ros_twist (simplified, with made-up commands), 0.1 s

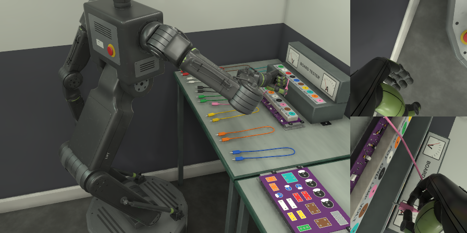R 553 -390 913, 52 -78 -35, 83 55 -1, 2, tips 17 34 107, 19 57 108, 6 45 63, -10 43 56, -22 42 50. L -161 303 439, -69 -32 -65, -40 -59 71, 36, tips 15 -21 124, 21 -72 126, 4 -73 125, -12 -73 122, -27 -75 109. Base. Camera -649 -1121 1668, 52 65 -55, 77 -63 -1

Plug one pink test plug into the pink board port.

right_twist: {linear: {x: 0.007, y: 0.002, z: -0.016}, angular: {x: 0.00, y: 0.00, z: 0.00}}
right_gripper: {position: 0.000}
right_thumb: {thumb_x: -0.009, thumb_y: -0.008, thumb_z: -0.001}
right_index: {index_x: 0.000, index_y: 0.000, index_z: 0.000}
right_middle: {middle_x: 0.000, middle_y: 0.000, middle_z: 0.000}
right_ring: {ring_x: 0.000, ring_y: 0.000, ring_z: 0.000}
right_little: {little_x: 0.000, little_y: 0.000, little_z: 0.000}
left_twist: {linear: {x: 0.000, y: 0.000, z: 0.000}, angular: {x: 0.00, y: 0.00, z: 0.00}}
left_gripper: {position: 0.037}
left_thumb: {thumb_x: 0.000, thumb_y: 0.000, thumb_z: 0.000}
left_index: {index_x: 0.000, index_y: 0.000, index_z: 0.000}
left_middle: {middle_x: 0.000, middle_y: 0.000, middle_z: 0.000}
left_ring: {ring_x: 0.000, ring_y: 0.000, ring_z: 0.000}
left_little: {little_x: 0.000, little_y: 0.000, little_z: 0.000}
cmd_vel: {linear: {x: 0.000, y: 0.000}, angular: {z: 0.00}}
